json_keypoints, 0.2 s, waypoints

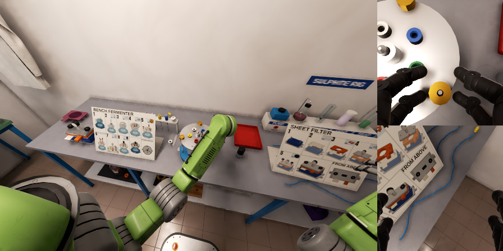R 424 -613 1119, 33 -47 -82, -82 -57 0, 126, tips 18 -74 147, 18 74 147, -18 74 147, -18 -74 147. L 581 -13 1019, 47 9 -88, 19 -98 0, 33, tips 19 25 147, 18 -24 147, -18 -26 147, -18 25 146. Base. Camera 112 15 1572, 69 15 -70, 21 -98 0
{"right": {"points": [384.6, -556.3, 1217.5, 483.9, -570.8, 1119.3, 364.1, -654.4, 1119.1], "thumb": [18.4, -73.9, 146.7], "index": [18.4, 73.7, 146.7], "middle": [-18.4, 73.7, 146.7], "ring": [-18.4, -73.7, 146.7]}, "left": {"points": [525.3, -24.2, 1124.4, 586.2, -39.0, 1018.7, 576.3, 13.0, 1018.9], "thumb": [18.6, 24.5, 146.5], "index": [18.4, -24.4, 146.9], "middle": [-18.4, -26.0, 146.9], "ring": [-18.4, 25.4, 146.5]}, "base": [0.0, 0.0, 0.000]}

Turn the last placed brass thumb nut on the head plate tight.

{"right": {"points": [385.1, -556.4, 1217.1, 484.5, -570.9, 1118.8, 364.7, -654.5, 1118.7], "thumb": [18.4, -73.8, 146.7], "index": [18.4, 73.6, 146.7], "middle": [-18.4, 73.6, 146.7], "ring": [-18.4, -73.6, 146.7]}, "left": {"points": [554.5, -19.1, 1131.3, 582.4, -40.4, 1013.6, 572.6, 11.6, 1013.7], "thumb": [18.6, 25.0, 146.6], "index": [18.4, -24.0, 147.0], "middle": [-18.4, -24.9, 147.0], "ring": [-18.4, 25.3, 146.5]}, "base": [0.0, -0.2, 0.000]}
